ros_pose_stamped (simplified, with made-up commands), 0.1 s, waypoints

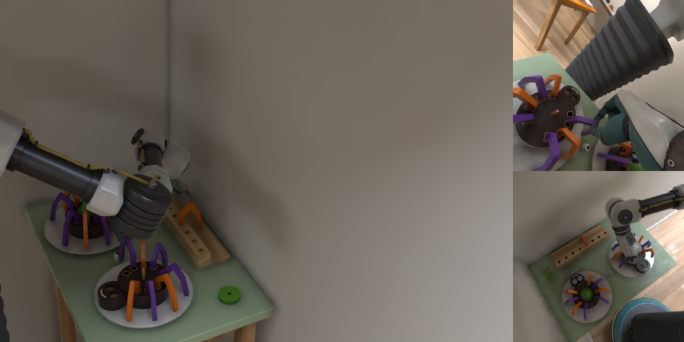R 259 -402 132, 10 14 -98, -64 77 4, 0, tips 16 38 124, 17 58 125, 6 45 62, -10 43 56, -22 41 51. Base. Camera -1008 -686 1156, 84 -1 -54, 3 -100 7
pose: {position: {x: 0.2589, y: -0.4017, z: 0.1317}, orientation: {x: -0.336, y: 0.938, z: 0.048, w: 0.073}}
gripper: {position: 0.0000}
thumb: {thumb_x: 0.0159, thumb_y: 0.0376, thumb_z: 0.1242}
index: {index_x: 0.0165, index_y: 0.0577, index_z: 0.1251}
middle: {middle_x: 0.0061, middle_y: 0.0451, middle_z: 0.0624}
ring: {ring_x: -0.0100, ring_y: 0.0431, ring_z: 0.0559}
little: {little_x: -0.0217, little_y: 0.0411, little_z: 0.0513}
base: {forward: 0.0000, left: 0.0000, turn_left: 0.000}

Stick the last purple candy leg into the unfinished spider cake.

pose: {position: {x: 0.2597, y: -0.4015, z: 0.1310}, orientation: {x: -0.330, y: 0.940, z: 0.046, w: 0.073}}
thumb: {thumb_x: 0.0174, thumb_y: 0.0483, thumb_z: 0.1209}
index: {index_x: 0.0179, index_y: 0.0476, index_z: 0.1216}
middle: {middle_x: 0.0060, middle_y: 0.0451, middle_z: 0.0624}
ring: {ring_x: -0.0101, ring_y: 0.0433, ring_z: 0.0556}
little: {little_x: -0.0207, little_y: 0.0396, little_z: 0.0519}
base: {forward: 0.0001, left: 0.0000, turn_left: 0.000}
